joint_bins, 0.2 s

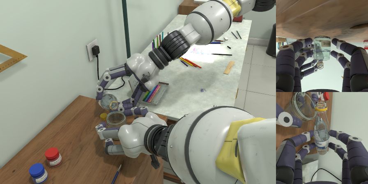R joints 91 -6 -108 59 60 -26 66, 964 322 82, 61 58 -55, 58 15 80, 52, tips 29 -39 234, 29 38 234, -29 39 234, -29 -40 234. L joints -59 128 24 110 -35 -23 54, 863 407 48, 81 -38 -45, 42 91 0, 76, tips 29 51 234, 29 -51 235, -29 -51 234, -29 52 234. Torso joints 584. Camera 463 926 653, 42 -70 -57, -88 -47 -6

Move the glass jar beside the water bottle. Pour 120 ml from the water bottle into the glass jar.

128 128 128 128 128 128 128 47 128 128 128 128 128 128 128 128 128 128 128 128 128 128 128 128 128 128 128 79 128 121 128 128 132 128 128 131 128 128 120 128 128
